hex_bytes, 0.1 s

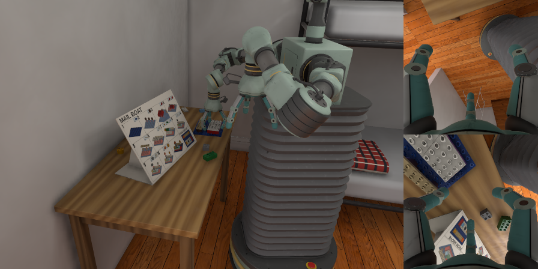R 66 625 1373, -1 100 4, 23 4 -97, 89, tips 0 -53 146, 45 26 147, -46 26 147. L 162 371 861, 0 100 0, -2 0 100, 142, tips 0 82 147, 71 -41 147, -71 -41 147. Base. Camera 714, 1 44 90, 100 -2 0

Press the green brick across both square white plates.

74F90E7EA8047DC71B5D8800800800800800800800800800800800800800800800000800800800800800800800800800800800800
